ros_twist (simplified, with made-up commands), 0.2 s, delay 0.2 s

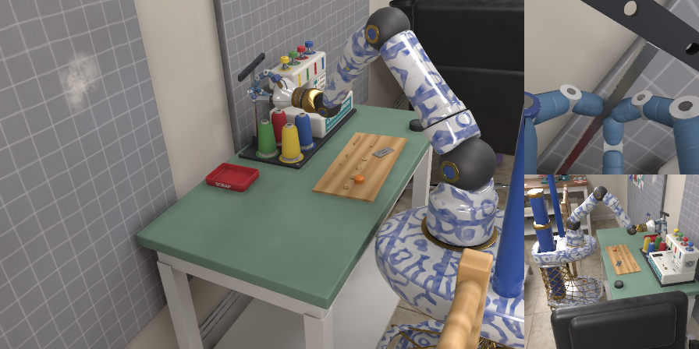R 719 -216 964, 99 -2 10, -4 -99 16, 6, tips 0 -16 133, 5 5 132, -6 5 131. Base. Camera -83 960 1470, 49 -72 -50, -85 -51 -10

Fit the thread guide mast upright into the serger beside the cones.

twist: {linear: {x: 0.018, y: -0.016, z: -0.001}, angular: {x: 0.09, y: 0.09, z: 0.00}}
gripper: {position: 0.000}
thumb: {thumb_x: 0.000, thumb_y: 0.000, thumb_z: 0.000}
index: {index_x: 0.000, index_y: 0.000, index_z: 0.000}
middle: {middle_x: 0.000, middle_y: 0.000, middle_z: 0.000}
cmd_vel: {linear: {x: 0.000, y: 0.000}, angular: {z: 0.00}}
